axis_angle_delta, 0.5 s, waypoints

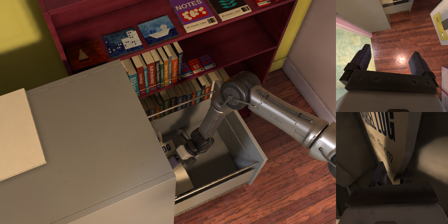R 270 -681 651, 71 -15 -69, -67 15 -72, 31. L 466 20 1433, -15 -56 -81, -81 54 -22, 94. Camera 641 -301 2020, -33 -37 -87, -74 67 0

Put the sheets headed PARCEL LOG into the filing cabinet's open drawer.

right position: -0.5 0.0 -1.0; rotation: -0.99 0.14 -0.05 0.6; gripper: 5.0
left position: 0.0 0.0 0.0
